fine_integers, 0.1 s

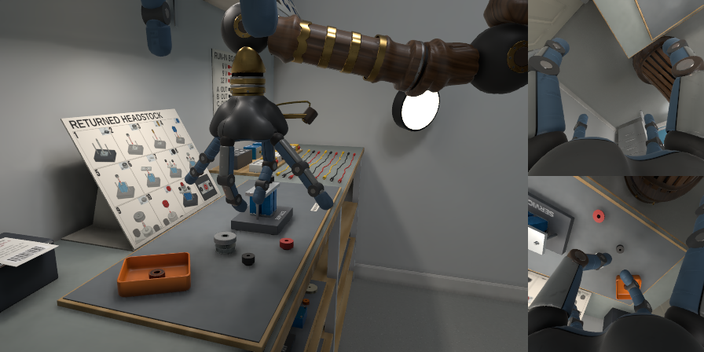R 528 -185 134, -1 -1 -100, 43 90 -1, 30, tips 0 -24 179, 146 0 157, 0 25 179, -146 0 158. L 559 206 368, 0 0 -100, 0 -100 0, 195, tips 0 110 179, 110 0 179, 0 -110 179, -110 0 179. Base. Camera 412 435 322, 14 -96 -23, -99 -15 0
52760,-18517,13367,-6988,-30542,189,2977,0,-2436,17921,14607,13,15740,-20,2500,17877,-14603,6,15760,55863,20551,36833,-31393,-3,30,19540,0,10970,17886,10982,-1,17879,-2,-10981,17880,-10983,-1,17879,0,0,0

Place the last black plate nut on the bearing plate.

52823,-17354,10664,-4168,-31108,-2,2999,0,-2434,17925,14559,13,15701,-25,2478,17872,-14597,5,15775,55868,20564,36827,-31398,-4,48,19540,0,10970,17885,10982,-1,17879,-2,-10981,17880,-10983,-1,17878,-16,0,-4
